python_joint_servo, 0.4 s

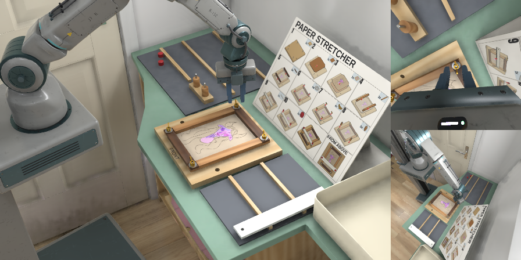R joints 31 50 17 93 -20 40 -62, 584 -187 72, 0 0 -100, 84 -54 0, 26. Torso joints 577. Base. Camera -226 -1227 1065, 41 65 -64, 81 -58 -7
arm.servo_j([0.545, 0.879, 0.292, 1.622, -0.353, 0.697, -1.084])
arm.gripper.move(0.026)
torso.move(0.577)
base.move(0.000, 0.000, 0.000)

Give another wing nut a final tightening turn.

arm.servo_j([0.508, 0.909, 0.238, 1.614, -0.308, 0.660, -0.932])
